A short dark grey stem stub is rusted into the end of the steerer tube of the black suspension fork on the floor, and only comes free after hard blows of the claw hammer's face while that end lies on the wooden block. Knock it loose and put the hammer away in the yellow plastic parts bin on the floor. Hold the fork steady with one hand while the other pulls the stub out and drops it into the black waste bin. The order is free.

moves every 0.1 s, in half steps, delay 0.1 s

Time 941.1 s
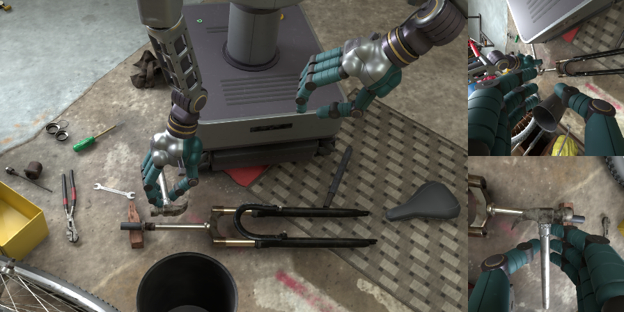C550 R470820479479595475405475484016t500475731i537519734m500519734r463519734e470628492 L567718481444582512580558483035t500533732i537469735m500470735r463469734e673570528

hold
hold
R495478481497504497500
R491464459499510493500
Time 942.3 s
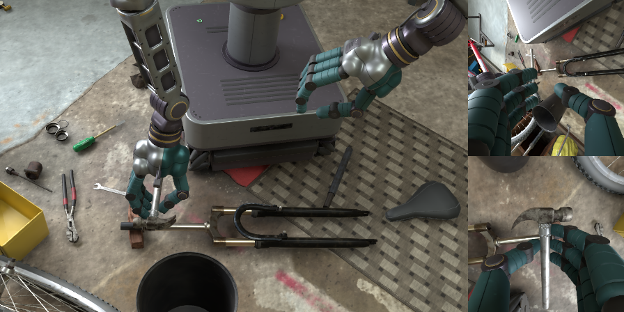C550 R465806459488597478401488505016t500475731i537519734m500519734r463519734e457612486 L567719481444582512580558483035t500533732i537469735m500470735r463469734e673570528

R493486475497526481500
R496488477497526481500
R494490478497528481500
R496488479495528481500i500490496m500490496r500491497
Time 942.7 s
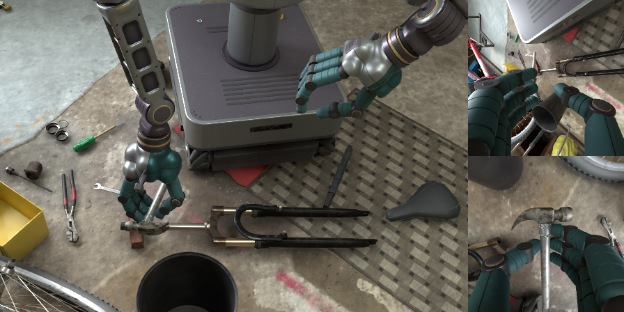C550 R464804453495598479403500524016t500475731i537519734m500519734r463519734e448611489 L567718481444582512580558483035t500533732i537469735m500470735r463469734e673570528

R491488479495528481500
R493488480495528481500
R496490479496528479500
R495492481496528479500
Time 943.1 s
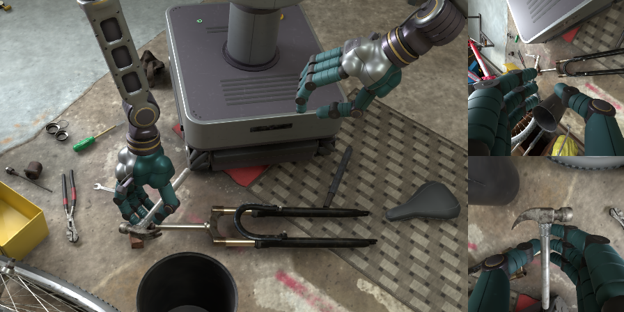C550 R463803449504597478411513543016t500475731i537519734m500519734r463519734e438612494 L567718481444582512580558483035t500533732i537469735m500470735r463469734e673570528

R494490482497528481500
R496490483497528481500
R498492484495528481500
R495498485495528481500
